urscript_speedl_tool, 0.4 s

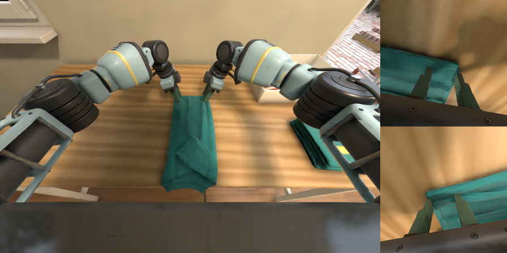R 73 410 463, -31 95 0, -1 0 -100, 40. L -57 410 463, 30 95 0, 1 0 100, 40. Base. Head 0 55. Camera 1239, 0 82 57, 100 0 0

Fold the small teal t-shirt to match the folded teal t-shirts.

speedl(in_tool([0.004, -0.001, 0.015, 0.00, -0.02, -0.02]), a=5) # right
rq_move(163) # right
speedl(in_tool([0.001, -0.001, 0.016, -0.01, -0.01, 0.00]), a=5) # left
rq_move(162) # left
set_base([0.000, 0.000, 0.000])
set_head([0.00, 0.00])
